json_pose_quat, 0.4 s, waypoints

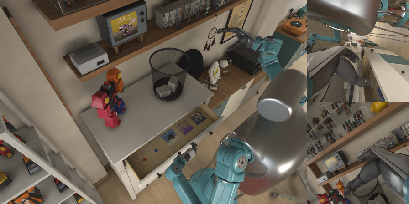R 415 -95 1621, 42 89 -17, 89 -37 26, 96, tips 15 -12 123, 21 106 124, 4 106 125. L 247 240 1106, 56 -42 -71, 24 91 -35, 71, tips 15 -4 125, 21 -90 126, 4 -89 125. Camera -15 675 2181, 49 -37 -79, -62 -79 -1
{"right": {"position": [0.415, -0.095, 1.621], "rotation": [0.270, -0.588, -0.491, -0.584], "gripper": 0.096, "thumb": [0.015, -0.012, 0.123], "index": [0.021, 0.106, 0.124], "middle": [0.004, 0.106, 0.125]}, "left": {"position": [0.247, 0.240, 1.106], "rotation": [0.319, 0.056, 0.923, -0.211], "gripper": 0.071, "thumb": [0.015, -0.004, 0.125], "index": [0.021, -0.090, 0.126], "middle": [0.004, -0.089, 0.125]}}

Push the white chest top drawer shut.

{"left": {"position": [0.224, 0.256, 1.021], "rotation": [0.374, 0.036, 0.924, -0.072], "thumb": [0.016, -0.004, 0.125]}}
